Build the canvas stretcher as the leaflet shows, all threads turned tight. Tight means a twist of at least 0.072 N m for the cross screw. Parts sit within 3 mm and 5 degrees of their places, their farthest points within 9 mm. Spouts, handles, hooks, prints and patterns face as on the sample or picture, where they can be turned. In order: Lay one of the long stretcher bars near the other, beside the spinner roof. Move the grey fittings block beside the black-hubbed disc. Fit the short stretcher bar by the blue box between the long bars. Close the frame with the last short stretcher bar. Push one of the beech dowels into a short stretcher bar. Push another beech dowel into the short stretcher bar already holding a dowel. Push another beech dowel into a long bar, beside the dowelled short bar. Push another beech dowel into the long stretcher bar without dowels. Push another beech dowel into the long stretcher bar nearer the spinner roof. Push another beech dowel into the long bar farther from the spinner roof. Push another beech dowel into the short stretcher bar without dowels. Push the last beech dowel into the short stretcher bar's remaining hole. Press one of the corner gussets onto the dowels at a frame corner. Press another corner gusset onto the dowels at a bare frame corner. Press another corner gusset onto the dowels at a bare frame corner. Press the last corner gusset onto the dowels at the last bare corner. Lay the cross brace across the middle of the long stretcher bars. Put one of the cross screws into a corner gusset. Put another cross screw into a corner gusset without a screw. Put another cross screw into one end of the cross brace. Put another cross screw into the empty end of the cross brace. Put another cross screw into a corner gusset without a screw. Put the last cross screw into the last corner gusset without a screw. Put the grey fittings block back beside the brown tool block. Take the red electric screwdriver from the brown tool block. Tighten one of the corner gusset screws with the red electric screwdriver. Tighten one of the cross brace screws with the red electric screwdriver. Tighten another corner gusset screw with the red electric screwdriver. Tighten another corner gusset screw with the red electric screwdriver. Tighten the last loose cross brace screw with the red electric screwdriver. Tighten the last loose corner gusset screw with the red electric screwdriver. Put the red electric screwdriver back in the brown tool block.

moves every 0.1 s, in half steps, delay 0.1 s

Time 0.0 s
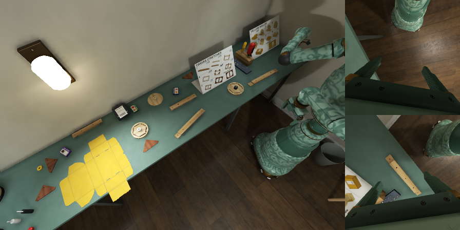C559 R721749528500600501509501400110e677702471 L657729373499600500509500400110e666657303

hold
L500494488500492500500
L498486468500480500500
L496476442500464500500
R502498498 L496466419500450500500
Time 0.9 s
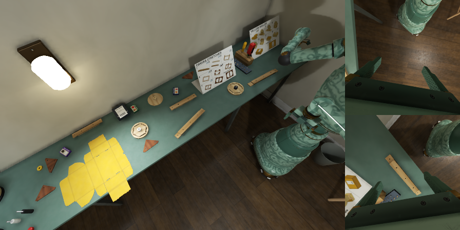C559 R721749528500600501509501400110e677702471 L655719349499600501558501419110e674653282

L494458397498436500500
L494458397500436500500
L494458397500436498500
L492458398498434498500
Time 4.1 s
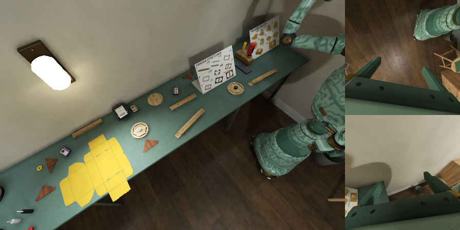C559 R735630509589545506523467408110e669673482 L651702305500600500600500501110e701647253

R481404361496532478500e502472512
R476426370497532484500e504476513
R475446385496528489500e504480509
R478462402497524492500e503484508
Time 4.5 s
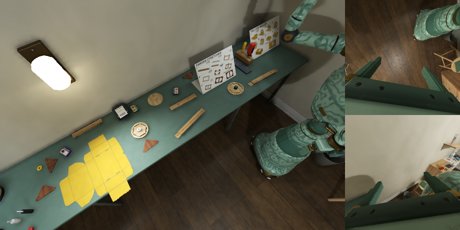C559 R731612481593533486499464407110e669666484 L651702305500600500600500501110e701647253

R480476424499520494500e503488506
R486486448499516496500e503496506
R491492471e503496504
hold
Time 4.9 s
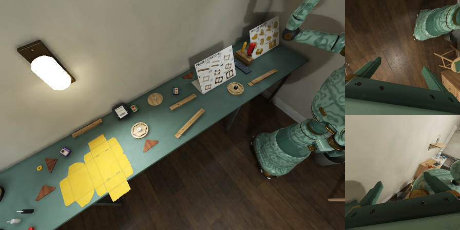C559 R727608467592530474486463408110e669663485 L651702305500600500600500501110e701647253

hold
R502500500
R502500500
hold
R499498494500502500500
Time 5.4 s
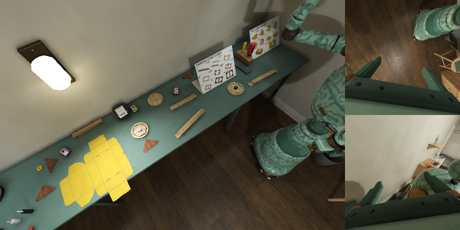C559 R727608466592530474486463408110e669663485 L651702305500600500600500501110e701647253

R494496479500506500500
R486492458500510500500e503492506
R476492435500516502500e506490511
R467494417500522502500e506484509
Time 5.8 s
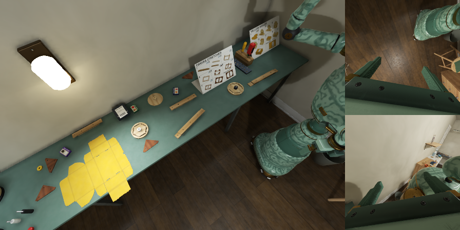C559 R725607460590530469481463409110e669662485 L651702305500600500600500501110e701647253

R455500398501528504500e506484509
R440512385503532508500e508478511
R427528377506536513500e508482513
R412546374507540517500e510476512
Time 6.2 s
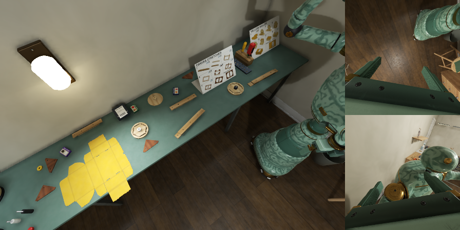C559 R714608438582534453466464413110e670659487 L651702305500600500600500501110e701647253

R397568380510540523500e513480516
R385590393516540530500e518476521
R374610411521538535500e518480521
R367626437526536540500e520480523
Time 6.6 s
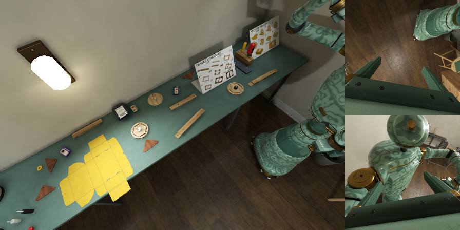C559 R692624415560552438450464421110e672655489 L651702305500600500600500501110e701647253

R366640465530530541500e520480521
R371646495536524542500e520484523
R376650524540518542500e522486520 Le500500500
R387646549544512541500e522488520
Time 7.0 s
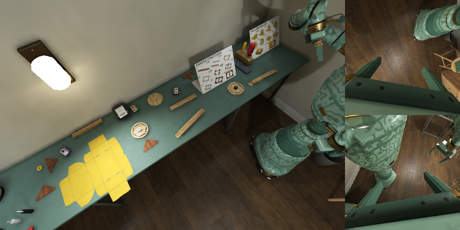C559 R666653410531577445445467423110e676651493 L651702305500600500600500501110e701647253

R403638568545506537500e522492520
R419622582544500531500e522492518
R435610589543496527500e522492518
R447594589540494521500e519496517
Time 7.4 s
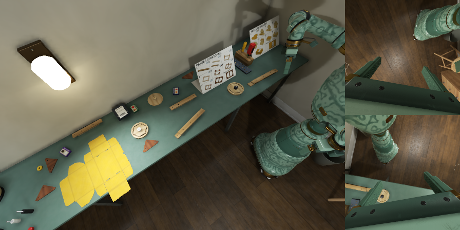C559 R647681424511595471450480416110e680649497 L651702305500600500600500501110e701647253

R460576582535492516500e514496512
R472560572531492513500e514498512
R482544556524494510500e512498510
R489530541517496505500
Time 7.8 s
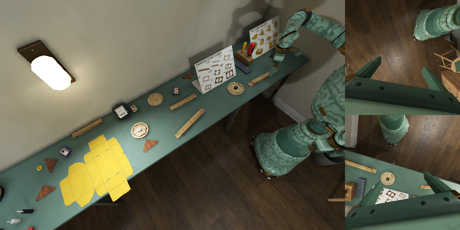C559 R640696440502600494457495410110e684649500 L651702305500600500600500501110e701647253

R494516523509498503500
hold
R500500502
hold
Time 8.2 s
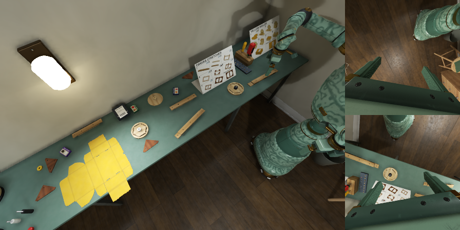C559 R639699445500600499458500409110e685649501 L651702305500600500600500501110e701647253

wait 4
R502498500
hold
hold
hold
R502502500 L502502500
R500508500e498508498 L502508500e498516500
R500518500e498518498 L500518500e498526498
R500528500502500500500e496530501 L500528500e498534498
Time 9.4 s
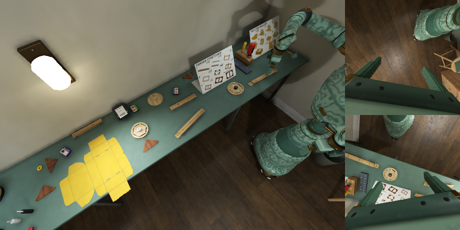C559 R639700445500600499458499409110e685649501 L651702305500600500600500501110e701648253

R500534500e496538501 L500534500e496538499
R500542500e496542501 L500542500e496542499
R502550500e498546502 L502550500e496548499
R500548500e498548502 L500548500e495548497
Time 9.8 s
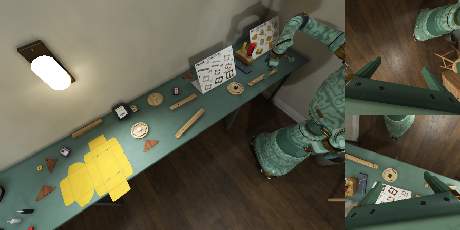C559 R639707445500600500458500409110e684657501 L651710305500600500600500501110e700656252

R500548500e496550503 L500548500e493550497
R500548500e496550503 L500548500e493550497
R500546500e496550503 L502546500e493552497
R500546500e496550503 L500546500e493552497
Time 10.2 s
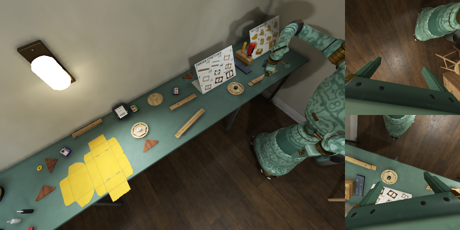C559 R639718445500600500458500409110e683667501 L651721305500600500600500501110e700667252

R500546500e496550503 L500546500e493550497
R500544500e496546503 L500544500e493546497
R502544500e494546503 L502544500500500498500e493546497
R502546500e494550503 L502546500e493550497
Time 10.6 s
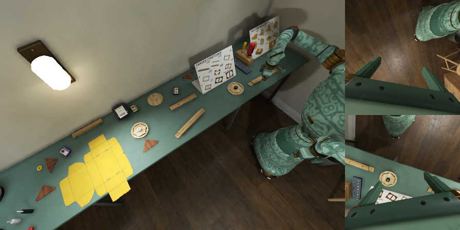C559 R638727445500600500458500409110e682677502 L651730305500600500600500501110e699677251

R500536500e496542503 L500536500e495542495
R500536500e496540503 L500536500e495540495
R502538502e494544503 L502538500e495544495
R502546500500500498500e494552503 L502548500e493552495
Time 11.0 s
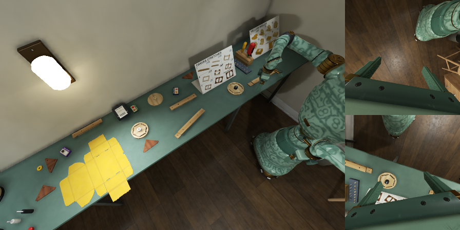C559 R638737445500600500458500409110e681689503 L651740305501600500600499501110e697689250

R500542500e494546503 L500540500e493546495
R500544500e494548503 L500544500e493548495
R502538500e494544503 L502538500e493544495
R502542500e494548503 L502542500e493548495
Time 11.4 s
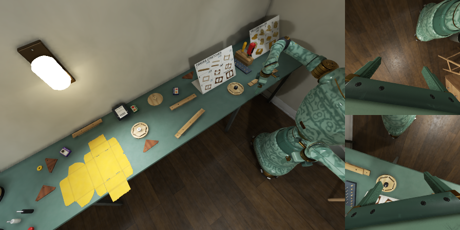C559 R638745445501600500458500409110e680697503 L651748305501600500600499501110e696696249

R500538500e494542503 L500538500e493544495
R500540500e494544503 L500540500e493544495
R500536500e494540503 L500536500e493540495
R502538502e494542503 L502538500e493542495
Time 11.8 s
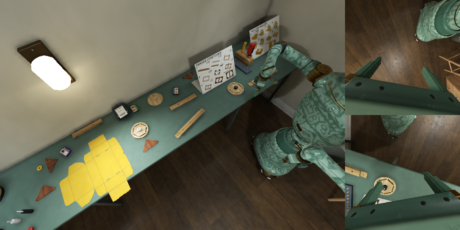C559 R638754444501600500458500409110e679706504 L651756305501600500600499501110e695706248

R502540500e495546505 L502540500e493546495
R500536500e494544503 L502536500e493544495
R500534500e494540503 L502534500e493540495
R502534500e494540503 L502534502e493540493
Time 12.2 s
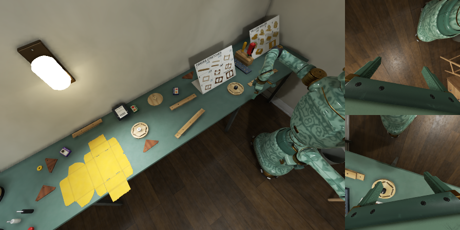C559 R638762445501600500458500409110e678715505 L651764305501600500600499501110e693715247

R502532500e494542503 L500532500e491542494
R502526502500500502500e492542503 L500526500e491542496
R502518502e496532503 L502516500500500502500e493532497
Re498518502 L504508501e498518498
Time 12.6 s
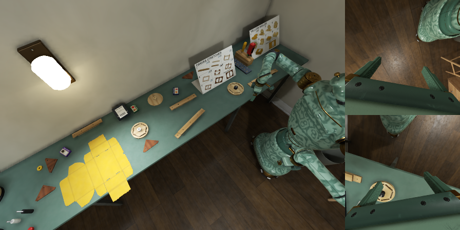C559 R638768445500600500458500409110e677724505 L651771305501600500600499501110e692723246

hold
hold
hold
hold
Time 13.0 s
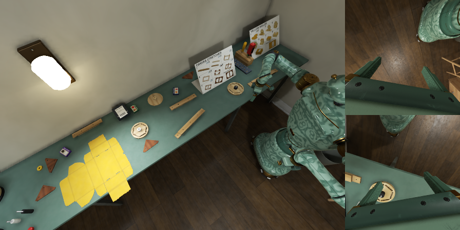C559 R639769445500600500458500409110e676726506 L651772305500600500600500501110e692725246

R501500496
R504500479
R507500458
R508500442500500498500 L500500498
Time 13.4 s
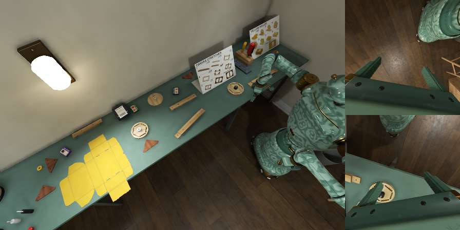C559 R639769443500600500458500409110e675726505 L651772305500600500600500501110e692725246

R507500438
R507500450
R506500468
R503500485
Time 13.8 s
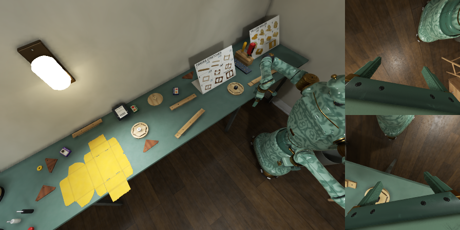C559 R640769432501600501458501409110e665726498 L651772305500600500600500501110e692725246

hold
hold
hold
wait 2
B501499496
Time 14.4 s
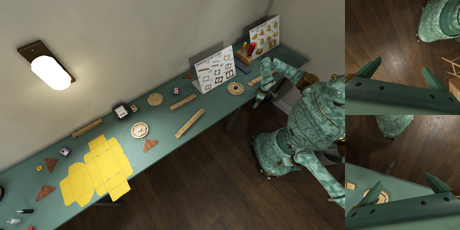C559 R640769430501600500458500409110e664726497 L651772305500600500600500501110e692725246

B503496488
B505493478
B506490468
B508488459
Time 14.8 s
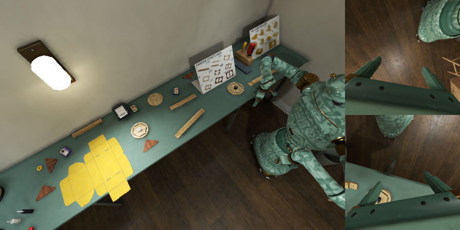C559 R641769434501600500455501411110e666726501 L648772309500600500600500498110e686726249

B510485452
B511483445
R500500502 B512480438
B513479432
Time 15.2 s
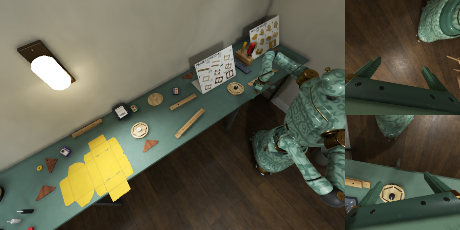C559 R645769453501600500444501417110e679726516 L635772329500600500599500484110e665726264

B514477426
B515475422
B516474418
B516473416
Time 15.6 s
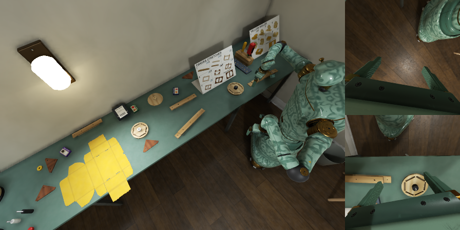C559 R656769482501600500428501431110e703726536 L621772362500600500593500464110e636726292

B516473415
B516473416
B516473415
B516474417
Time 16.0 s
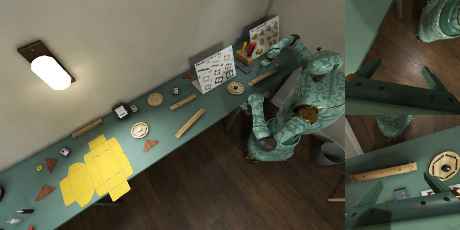C559 R677769512501600500413500451110e736726553 L613772404500600500582500442110e611726332

B516475420
B515476424
B514478429
B512480436
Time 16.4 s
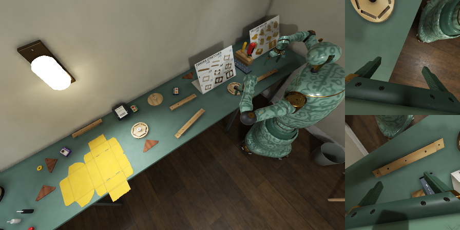C559 R703769534501600500404500472110e769726560 L615772445500600500566500425110e597726375

B511481442
B510484449
B509487456
B507489465
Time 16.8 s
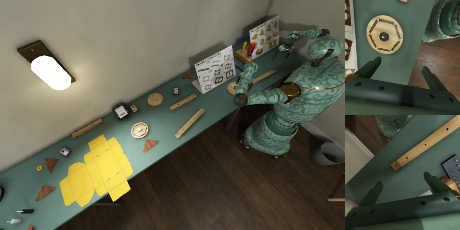C559 R725769547500600499401500489110e795726561 L624772473500600500552500414110e593725408

B506492474
B504495484
B501498493
hold
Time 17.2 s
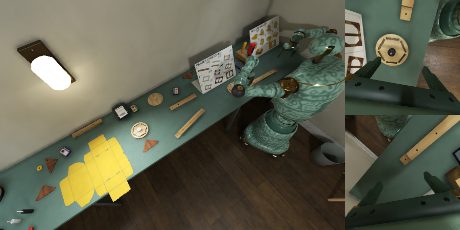C559 R736769551500600499400500498110e807726560 L629772487500600500545500411110e593725424

hold
hold
hold
R503482495 L518504509500500500460
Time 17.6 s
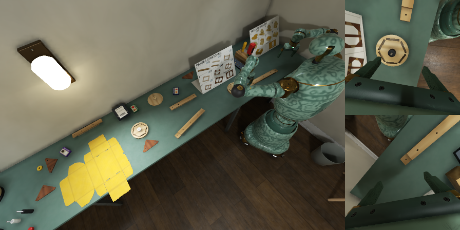C559 R736769551500600500400500498110e807726559 L629772487500600500545500410110e593726424

R506462491 L538510521500500500460
R508442488 L559520536500498500460
R510430488 L574526548500498500484
R510432486 L585528552500498500500
